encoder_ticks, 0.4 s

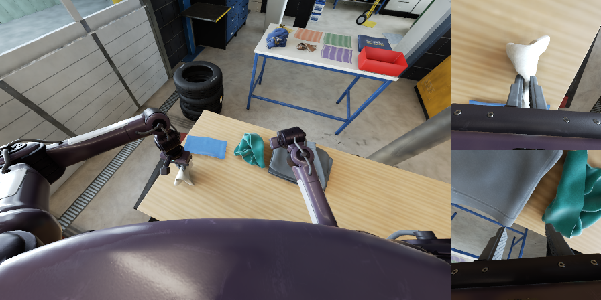R joints 0 14 -7 106 -2 -75 1, 543 -258 955, 49 -14 -86, -14 96 -24, 60. L joints 60 47 -81 101 -81 -22 128, 425 197 932, 0 0 -100, 22 98 0, 9. Torso joints 865. Base. Head 0 58. Camera 124 0 1561, 53 0 -85, 0 -100 0
2044,2205,1964,3251,2029,1191,2059,60,2736,2582,1132,3195,1127,1800,3503,9,865,0,0,2048,2049,2707

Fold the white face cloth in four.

2044,2205,1965,3252,2028,1189,2058,60,2750,2584,1125,3204,1121,1810,3507,6,864,0,0,2048,2049,2707
